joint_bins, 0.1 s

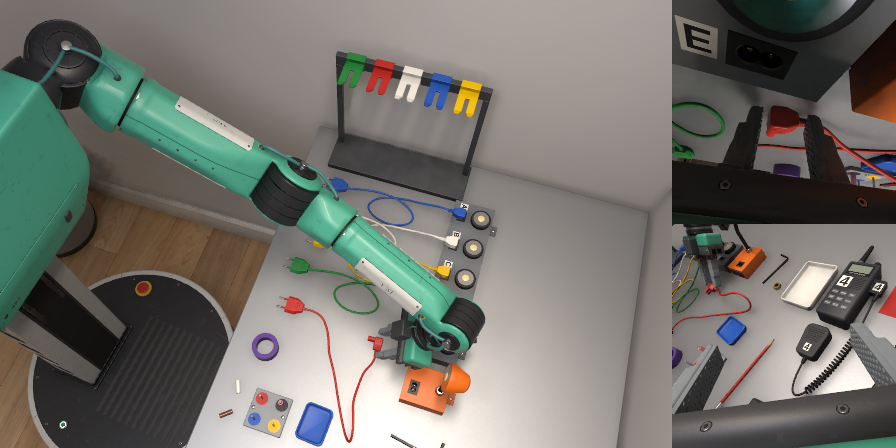R joints 13 44 -12 99 -87 57 -37, 611 -287 165, 45 76 -47, 74 -61 -27, 110. L joints 59 6 -50 27 -118 107 30, 656 168 23, -56 -14 -82, 24 -97 0, 36. Torso joints 709. Camera 736 -194 1257, -19 41 -89, 92 39 -2

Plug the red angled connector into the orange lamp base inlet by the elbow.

128 128 128 128 128 128 128 255 128 128 128 128 128 128 128 83 128
